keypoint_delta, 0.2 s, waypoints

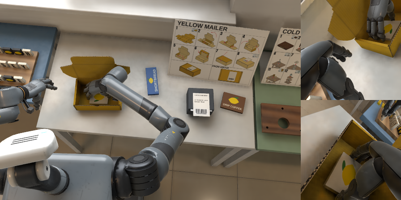R -240 1278 532, -1 100 0, -100 -1 3, 84, tips 17 -3 124, 28 97 125, 6 98 125, -17 99 121. L -462 1171 483, 0 100 -2, -49 -1 -87, 96, tips 17 13 122, 29 -106 123, 6 -107 125, -18 -107 121. Base. Camera 1298, 1 93 37, 100 -1 0

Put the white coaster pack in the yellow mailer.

R500500500487499500513499500t499502500i500499500 L500500500t500499500i500500500m500500500r500501500 B500500500
